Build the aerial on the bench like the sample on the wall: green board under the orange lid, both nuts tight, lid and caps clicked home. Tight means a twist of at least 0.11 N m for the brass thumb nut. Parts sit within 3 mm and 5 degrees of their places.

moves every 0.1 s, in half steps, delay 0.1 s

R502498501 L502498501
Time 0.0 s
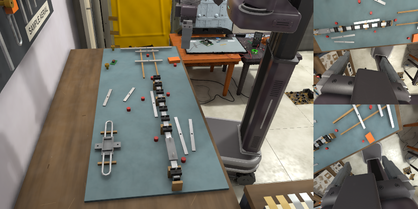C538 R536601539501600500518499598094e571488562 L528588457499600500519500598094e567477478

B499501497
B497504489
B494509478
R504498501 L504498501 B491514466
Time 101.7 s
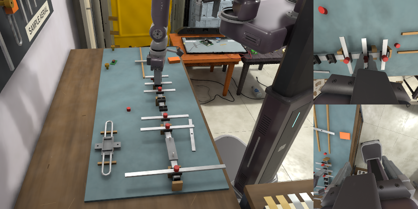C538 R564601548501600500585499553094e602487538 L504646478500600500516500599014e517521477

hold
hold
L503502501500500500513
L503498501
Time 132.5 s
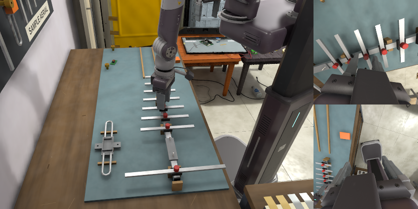C538 R564601548501600500585499553094e602487538 L509641435500600500541500591046e526517444

L437502447502540499500
L417512431502556499500
L406518423500566500500
L403520421499568503500
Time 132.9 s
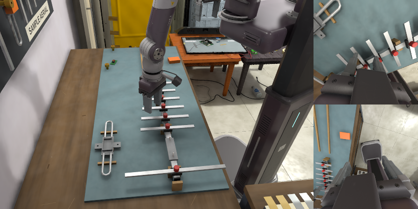C538 R564601548501600500585499553094e602487538 L496640425501600501564499577046e522521440

L402520419499570503500
L404522420499568503500
L404522420499566503500
L410524426499558503500
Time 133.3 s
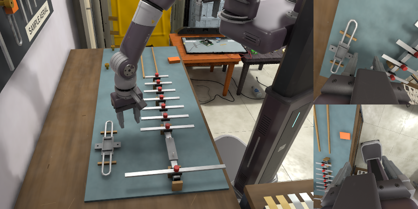C538 R564601548501600500585500553094e602487538 L476645409501600501593498537046e515536433

L431524444496536505500
Re497500499 L456524465495514507500e491576491
L479514482495502507500e498536496
Re497502499 L494506494e496512497
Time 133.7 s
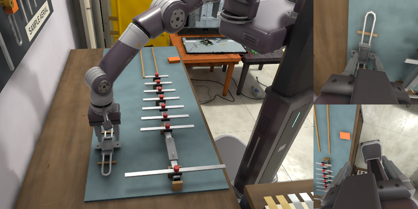C538 R563601548501600500585499553094e602487538 L461650397500600500600500509046e511557430

hold
hold
hold
hold
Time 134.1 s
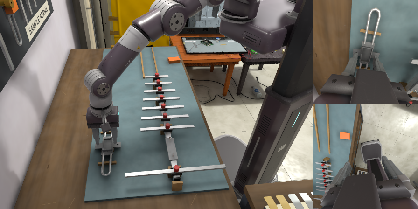C538 R564601548501600500585499553094e602487538 L460651396498600499600502510046e510558429

hold
hold
L504498503
hold
L502496504
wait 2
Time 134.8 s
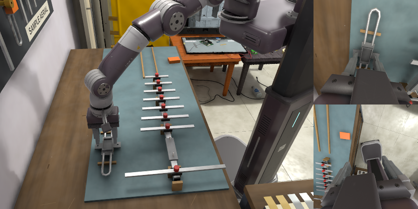C538 R564601548501600500585499553094e602487538 L460651396498600499600502510046e510557429

hold
L503506501
L504516503502500499500
L504518503
Re497502499 L503512501e497520499
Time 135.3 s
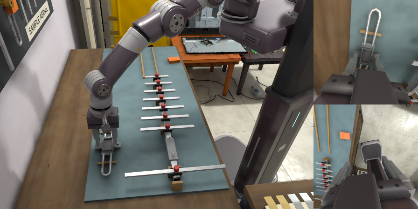C538 R564601548501600500585499553094e602487538 L460653397499600499600501510046e511560430

L503508501500500500500e500510500
L504506503e500512500
Re499502498 L504504503e498510501
Re496500500 L503500501500500500460e497504499
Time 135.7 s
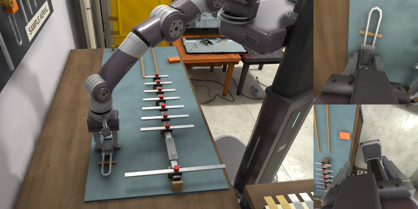C538 R564601548501600500585499553094e603487538 L460655397499600500600501510046e510563429

L503500501500500500460
L503498501500500500461
hold
hold
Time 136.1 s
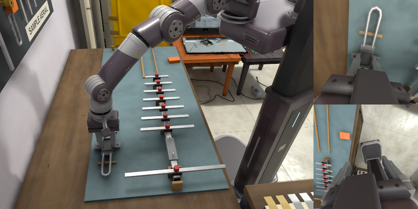C538 R564601548501600500585499553094e602487538 L460656397499600500600501510031e510563429

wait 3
L504492503
L509476500
L519456497502494499500
L544444492501468497500
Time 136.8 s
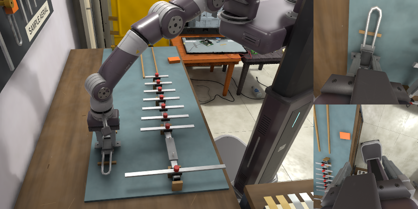C538 R564601548501600500585499553094e602487538 L460653396499600500600501510031e510559429

L567444489501444497500
L577452488502430499500
L581462486502426499500
L580474484501426497500
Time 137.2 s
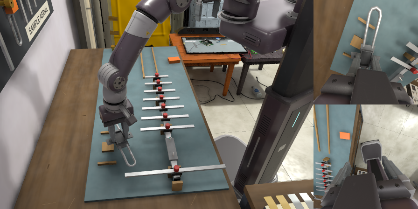C538 R564601548501600500585499553094e602487538 L473643394499600500588501548031e513540425

L578480485501426497500
L578486485501426497500
L580488484499426498500
L581490486499426498500
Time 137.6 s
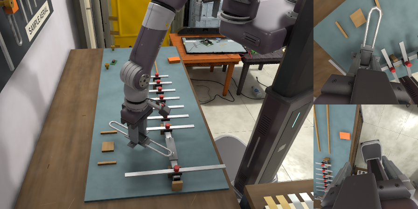C538 R564601548501600500585499553094e602487538 L489640390500600500551500586031e520529420

L579492487500426500500
L578494485502428499500
L577496486501436497500
L566502487501460497500
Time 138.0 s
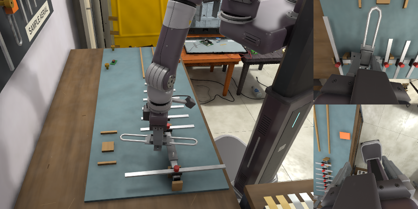C538 R564601548501600500585499553094e602487538 L505639387499600500502500600031e529524416

L552508490
L529508495500498500500
hold
hold
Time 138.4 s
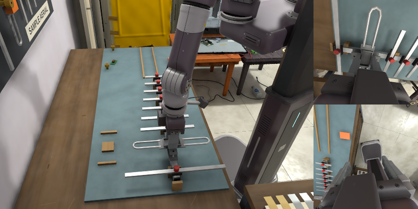C538 R564601548501600500585499553094e602487538 L514641385500600501490499600031e534523413

L501498502
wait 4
L500498500
hold
hold
hold
L501498502
L501500502
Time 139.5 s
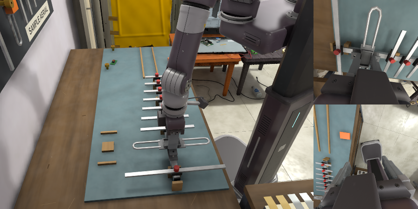C538 R564601548501600500585499553094e602487538 L514641385500600501490499600031e534523413

hold
L501500502
hold
hold
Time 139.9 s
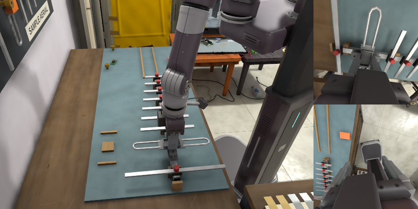C538 R564601548501600500585499553094e602487538 L514641385500600501490499600031e534524412

hold
L503498501
L503502501
L503506501
L503508501
L501512502
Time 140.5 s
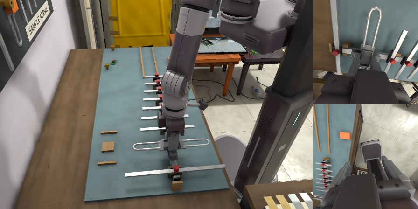C538 R564601548501600500585499553094e602487538 L514643385500600501490499600031e534525412

L501514502
L501514502
L503510501
hold
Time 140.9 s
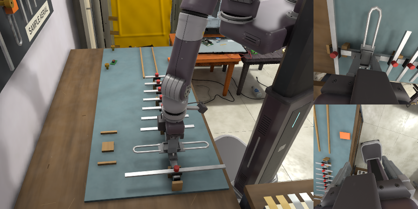C538 R564601548501600500585499553094e602487538 L514646385500600501490499600031e533527412

hold
hold
L501500502500498500510
L501498502500498500508
hold
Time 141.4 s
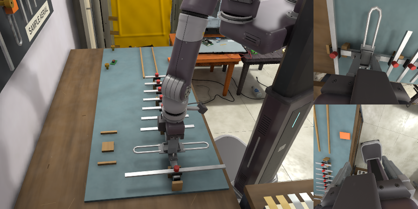C538 R564601548501600500585499553094e602487538 L514646385500600500490500600036e533528412

L501494502
L501484502
L501470502
L503464501
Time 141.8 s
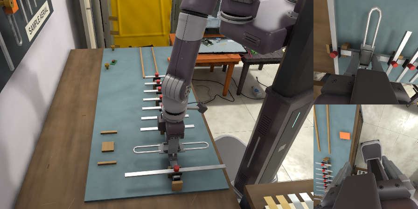C538 R564601548501600500585499553094e602487538 L514645385500600500490500599039e534527412

L504468503
L501482502
L501492502
hold
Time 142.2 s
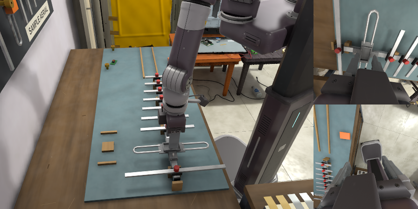C538 R564601548501600500585499553094e602487538 L514639385499600500490500599039e534522413

hold
hold
B506497500
B516492500
B527486500
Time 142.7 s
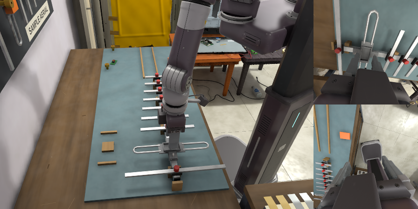C538 R564601548501600500585499553094e602487539 L514639385500600500490500599039e534522414

B537481500
B547476499
B554473500
B558471500
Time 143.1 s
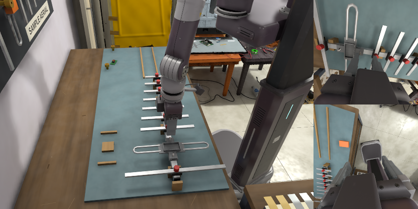C538 R563601565501600500585499553094e601487555 L513639402500600500490500599039e533521430

B560470500
B559470500
B557471500
B551474500
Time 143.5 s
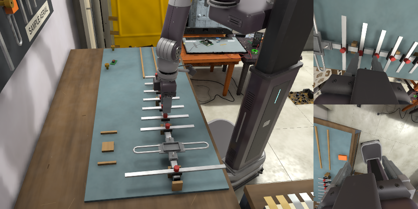C538 R560601592501600500585499553094e599487582 L510639429500600500490500599039e531522457

B544478500
B535483500
B525488500
B513493500
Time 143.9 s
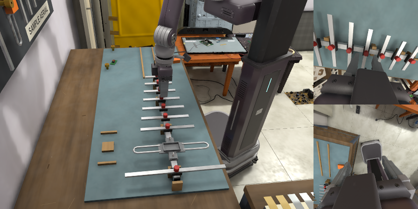C538 R558601614501600499585500553094e597487603 L508639451500600500490500599039e529522478

L503500496
hold
hold
hold
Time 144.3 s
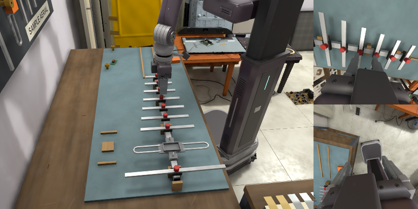C538 R558601617501600500585499553094e597487607 L508639454500600500490500599039e529522482

hold
L489494526500498500497
L477496549
L460498578500496500500
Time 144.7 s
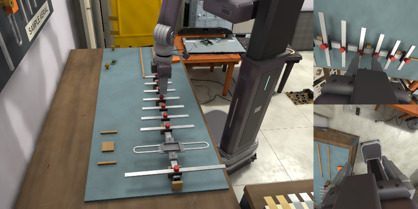C538 R558601617501600500585499553094e597487607 L507639456500600500489500599036e528521483

L450502600500494500500
L442502611500494500500
L440504616500494500500
L442506616500494500500
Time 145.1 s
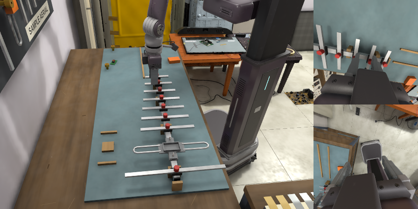C538 R558601617501600500585499553094e597487607 L497639474500600499485501599036e518519493

L441506614501494502500
L442506616503494501500
L443506613503494501500
L440506616503492501500
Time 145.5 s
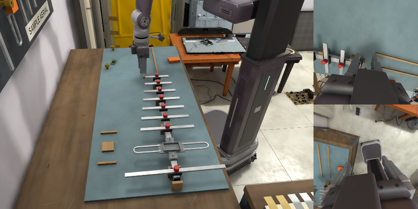C538 R558601617501600500585499553094e597487607 L485641498500600499481501598036e508519509

L439506615501492502500
L439506615501494502500
L441508614501494502500
L439508615503494501500
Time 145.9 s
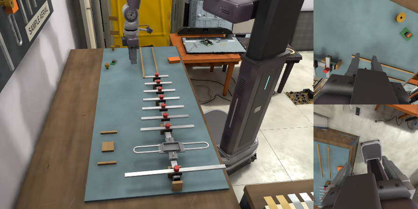C538 R558601617501600500585499553094e597487607 L473643522500600499476501597036e500522527

L439506615503492501500
L439506615501492502500
L439506615501494502500
L439506615503494501500
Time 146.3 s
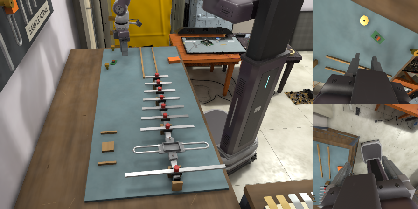C538 R558601617501600500585499553094e597487607 L460644546500600499471501596036e495527544

L440506612503494501500
L442506611501492502500
L445508605502494504500
L458512582
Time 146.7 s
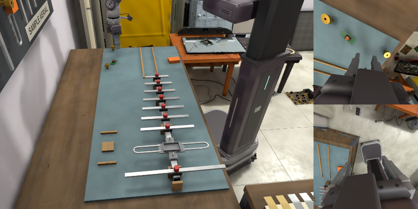C538 R558601617501600500585499553094e597487607 L448646569501600499466501594036e493538558

L470516555
L485512526
hold
hold
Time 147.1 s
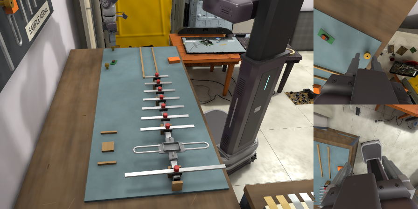C538 R558601617501600500585499553094e597487607 L441649582500600500465500594036e494550565

hold
L503498501500500500500
hold
hold
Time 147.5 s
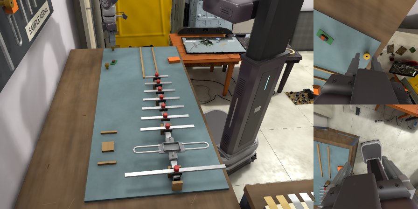C538 R558601617501600500585499553094e597487607 L441649582500600500465500594036e494550565

hold
hold
L504496495
hold
hold
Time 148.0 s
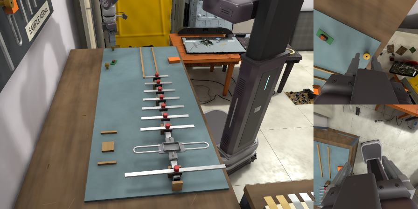C538 R558601617501600500585499553094e597487607 L441649582500600500465500594036e494550565

L504496500
hold
hold
L504500503
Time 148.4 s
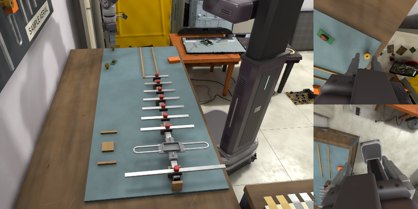C538 R558601617501600500585499553094e597487607 L441649582500600500465500594036e494549565

L502500508
L502500508
hold
hold
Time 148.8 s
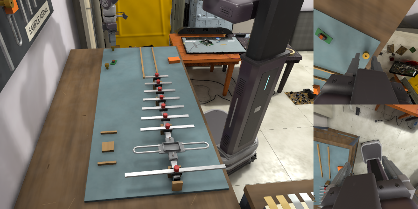C538 R558601617501600500585499553094e597487607 L441649583500600500465500594036e494551565

hold
L503508501
L501520502
L502524504
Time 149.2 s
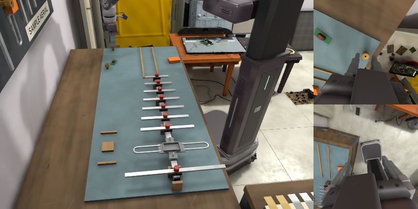C538 R558601617501600500585499553094e597487607 L441651583500600500465500594036e494551565

L503520501
L503512501
L502506499
hold
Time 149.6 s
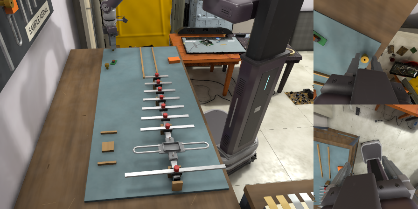C538 R558601617501600500585499553094e597487607 L441655584500600500465500594036e494557565

hold
L502496499500500500463
hold
hold
